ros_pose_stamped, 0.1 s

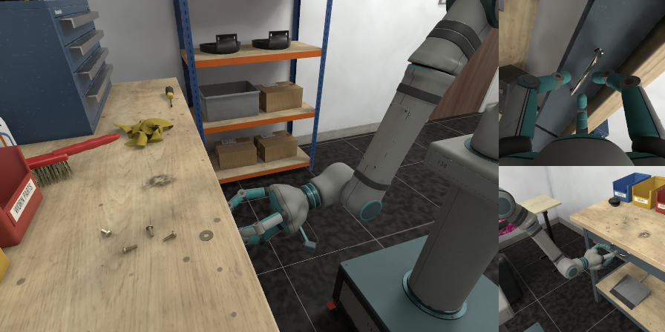R 727 -66 58, 97 0 -22, 22 0 97, 47, tips 0 -34 179, 27 16 179, -29 17 179. Camera 824 381 511, -25 -81 -53, -95 31 -2
pose: {position: {x: 0.7265, y: -0.0664, z: 0.0576}, orientation: {x: 0.553, y: 0.554, z: 0.440, w: 0.440}}
gripper: {position: 0.0470}
thumb: {thumb_x: 0.0000, thumb_y: -0.0341, thumb_z: 0.1785}
index: {index_x: 0.0275, index_y: 0.0158, index_z: 0.1792}
middle: {middle_x: -0.0295, middle_y: 0.0172, middle_z: 0.1787}

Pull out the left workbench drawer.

pose: {position: {x: 0.7409, y: -0.0667, z: 0.0553}, orientation: {x: 0.554, y: 0.554, z: 0.440, w: 0.439}}
gripper: {position: 0.0386}
thumb: {thumb_x: 0.0000, thumb_y: -0.0301, thumb_z: 0.1785}
index: {index_x: 0.0225, index_y: 0.0128, index_z: 0.1782}
middle: {middle_x: -0.0255, middle_y: 0.0152, middle_z: 0.1787}
